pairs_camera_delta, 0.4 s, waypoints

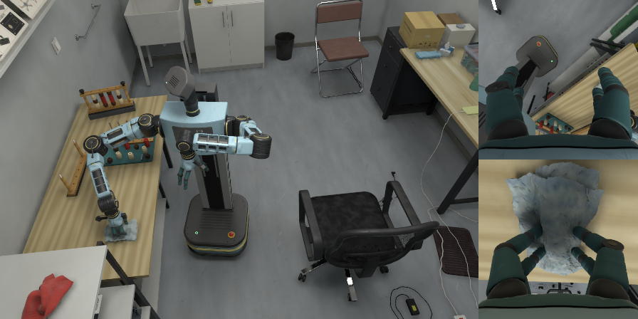R -596 353 1692, 5 68 73, -14 -72 68, 43, tips 19 -30 131, 19 29 131, -19 29 131, -19 -29 130. L -205 73 1491, 5 67 74, -66 58 -48, 112, tips 19 66 131, 19 -66 131, -19 -66 131, -19 66 131. Base. Camera 2262, -5 -68 -74

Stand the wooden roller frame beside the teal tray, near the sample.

R: position x=-8 y=-47 z=-45 rotation rx=+0.0 ry=+0.7 rz=+0.7 grip=+12 thumb thumb_x=+0 thumb_y=-6 thumb_z=+0 index index_x=+0 index_y=+7 index_z=+0 middle middle_x=+0 middle_y=+7 middle_z=+0 ring ring_x=+0 ring_y=-7 ring_z=+0 | L: position x=+0 y=+0 z=+0 | base forward=+0 left=+0 turn_left=+0.0
